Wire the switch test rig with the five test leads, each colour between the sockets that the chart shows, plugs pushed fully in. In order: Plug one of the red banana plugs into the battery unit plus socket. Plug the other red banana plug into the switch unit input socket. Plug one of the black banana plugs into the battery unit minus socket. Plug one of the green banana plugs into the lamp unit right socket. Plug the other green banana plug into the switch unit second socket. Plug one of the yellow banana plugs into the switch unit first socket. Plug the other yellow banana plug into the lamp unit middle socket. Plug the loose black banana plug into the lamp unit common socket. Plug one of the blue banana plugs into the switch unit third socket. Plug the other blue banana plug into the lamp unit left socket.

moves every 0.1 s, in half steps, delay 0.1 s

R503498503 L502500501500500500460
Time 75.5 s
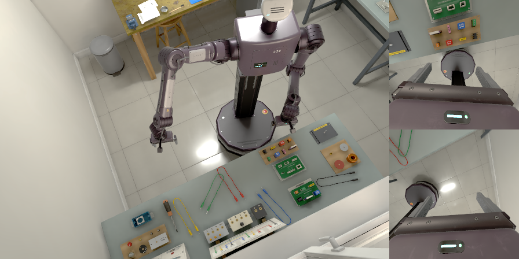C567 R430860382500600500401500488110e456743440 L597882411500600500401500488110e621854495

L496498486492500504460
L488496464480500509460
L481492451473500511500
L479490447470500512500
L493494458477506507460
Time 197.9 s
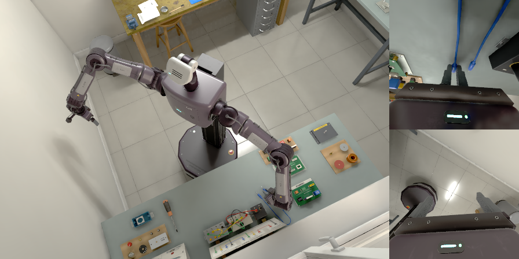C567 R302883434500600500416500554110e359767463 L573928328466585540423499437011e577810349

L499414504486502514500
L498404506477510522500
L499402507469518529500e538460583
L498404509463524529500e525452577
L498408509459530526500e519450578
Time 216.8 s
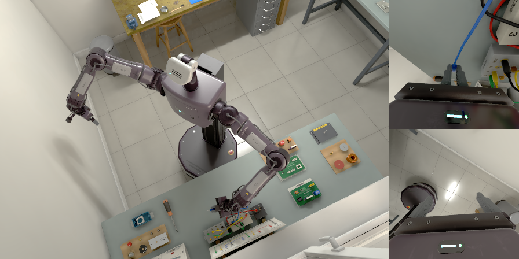C567 R302883435500600500416500554110e359767464 L492918299443582495527513405011e572811343

L500464497530420491500
L501466498528416494500
L504468498524414496500
L503470500520414501500
L501470498516412503500
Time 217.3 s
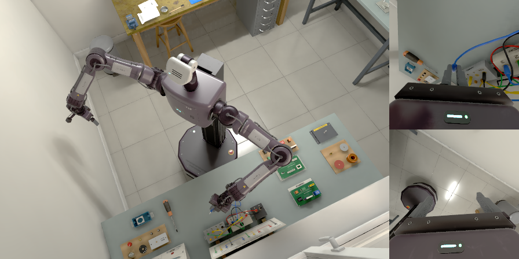C567 R302883435500600500416500554110e359767463 L492909298459588478586530457011e576808347

L503470500512412507500
L500468500507412511500
L499470502503412515500
L496470502499414520500
L493474502497414526500e477500474
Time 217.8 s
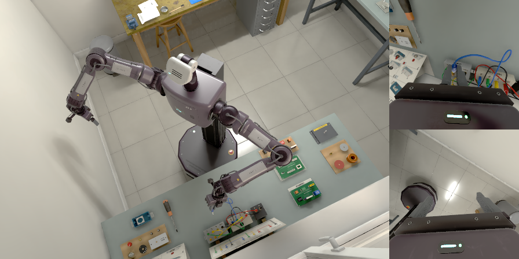C567 R302883435500600500416500554110e359767463 L492901298477587458584540536011e576808347

L488478498495416532500
L490480490489418535500
L498486483488420537500
L505490478487422541500
L509492476486424545500
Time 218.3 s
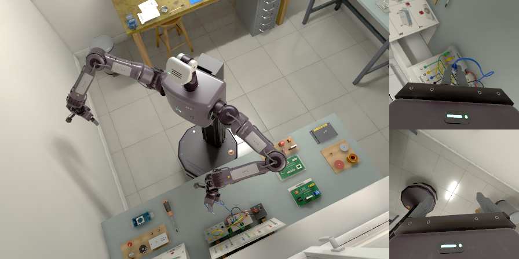C567 R302883435500600500416500554110e359767463 L490895295491578438521562575011e570809341

L512496476485426547500
L512496476482428550500
L512498476483430553500e474518481
L512500476484436551500
L507500485491460534500
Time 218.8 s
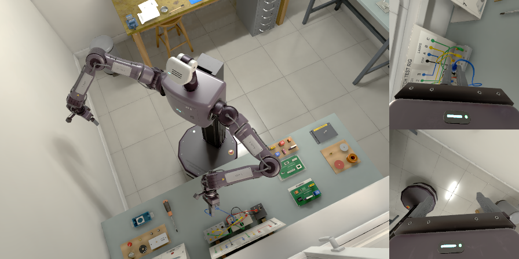C567 R302883435500600500416500554110e359767464 L493894288504567426443563553011e564814336

L505500497
hold
hold
hold
hold
L507502488493470525500
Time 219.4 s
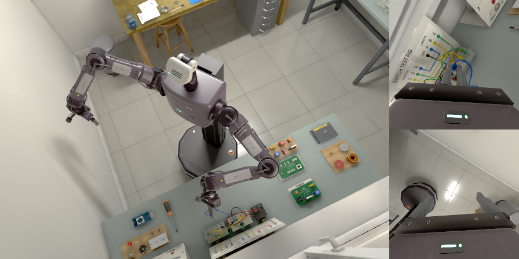C567 R302883435500600500416500554110e359767464 L493894287507565425432558544011e562816335

L513502474486442548500
L515504469483436556500
L515504466480436556500
L516508464479436555500
L517516463481440549500e486558514
